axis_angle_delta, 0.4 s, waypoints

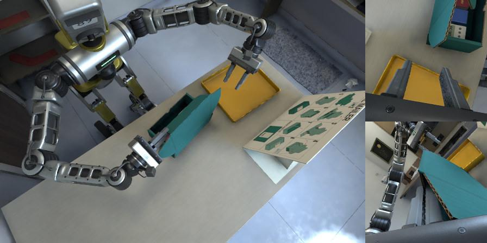R 506 -67 182, -2 100 0, 78 1 -62, 2. L 548 254 177, 8 -56 -83, -100 -2 -9, 44. Base. Camera 685 -224 854, -23 31 -92, 73 68 5

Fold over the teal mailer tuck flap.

right position: -0.1 0.0 2.0; rotation: -0.01 1.00 0.00 33.2; gripper: 3.0
left position: 0.0 0.0 0.0
base: 0.0 0.0 0.0
